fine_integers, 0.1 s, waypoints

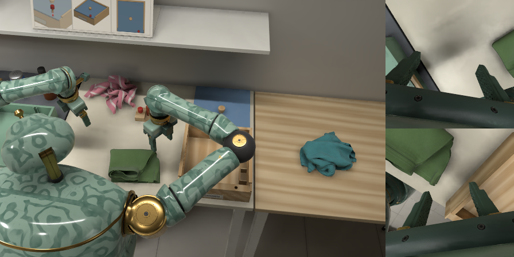R 456 -190 158, -2 0 -100, 82 -57 -2, 64. L 514 130 172, 20 1 -98, -59 -80 -13, 94. Base. Camera -340 -425 1213, 64 10 -77, 18 -98 2
45559,-19004,15754,-27732,-14516,280,6352,51400,12984,17152,-28972,9621,-2874,9393,0,0,0

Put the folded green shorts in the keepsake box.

48174,-13822,14080,-25215,-18035,855,6351,54624,14113,17117,-29911,6157,-4228,9693,-10,34,-5
